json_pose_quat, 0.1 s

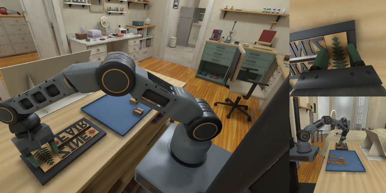R 456 359 880, -34 0 -94, -1 100 0, 55. Base. Camera 29 413 1351, 45 -71 -55, -81 -58 8
{"arm": {"position": [0.456, 0.359, 0.880], "rotation": [0.174, 0.007, -0.985, 0.001], "gripper": 0.055}, "base": [0.000, 0.000, 0.000]}

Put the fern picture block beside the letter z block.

{"arm": {"gripper": 0.070}}
